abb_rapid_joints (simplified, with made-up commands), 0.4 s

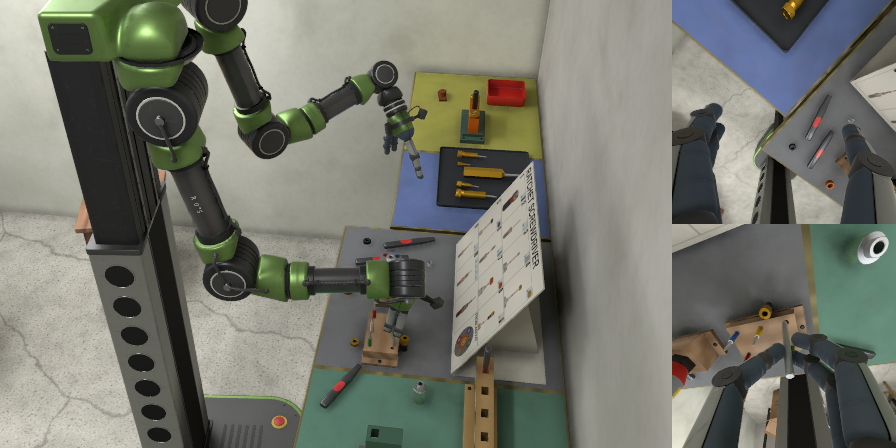R joints 0 5 87 44 -88 109, 481 -128 963, -15 10 -98, -26 -96 -6, 4, tips 0 -7 145, 12 16 146, -12 11 147. L joints 32 8 98 43 -97 94, 511 399 1045, 14 4 -99, 50 -86 3, 126, tips 0 75 145, 12 -74 147, -12 -74 147. Torso joints 832. Base. Camera 424 -1361 2223, -4 78 -62, 100 4 -2
T_ROB_R: MoveAbsJ [-0.3,4.9,87.4,44.2,-88.3,109.1], v10, fine, tool0;
T_ROB_R: g_MoveTo 3.6;
T_ROB_R: Set_thumb [0.0,-6.9,145.1];
T_ROB_R: Set_index [11.5,16.5,146.2];
T_ROB_R: Set_middle [-11.5,11.2,147.5];
T_ROB_L: MoveAbsJ [32.3,8.0,97.8,42.7,-97.0,93.9], v10, fine, tool0;
T_ROB_L: g_MoveTo 126.1;
T_ROB_L: Set_thumb [0.0,75.2,145.4];
T_ROB_L: Set_index [11.5,-74.1,146.5];
T_ROB_L: Set_middle [-11.5,-74.1,146.5];
Set_torso [831.6];
Set_base [0.0,0.0,0.0];

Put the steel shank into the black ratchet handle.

T_ROB_R: MoveAbsJ [-0.7,4.6,94.1,44.5,-92.4,113.1], v80, fine, tool0;
T_ROB_R: g_MoveTo 0.0;
T_ROB_R: Set_thumb [0.0,-3.5,143.7];
T_ROB_R: Set_index [11.5,16.7,145.8];
T_ROB_R: Set_middle [-11.5,5.9,145.7];
Set_base [0.1,-0.1,0.0];
